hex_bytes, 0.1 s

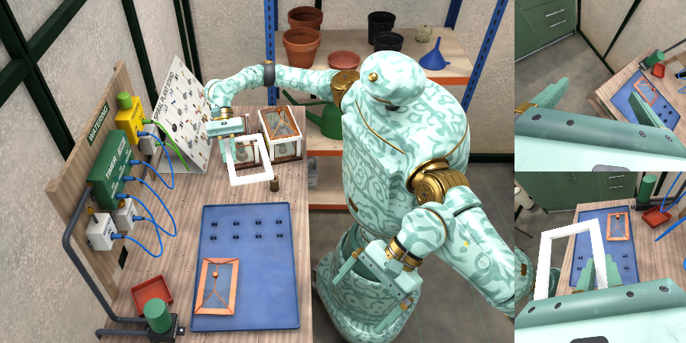R -133 890 941, 13 66 -74, -98 0 -18, 19. L 164 792 404, -56 77 -30, -58 -11 81, 110. Base. Camera 1154, -4 71 70, 100 5 0

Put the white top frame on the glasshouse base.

7167FB742800800800FFB800800800800800800000800800800
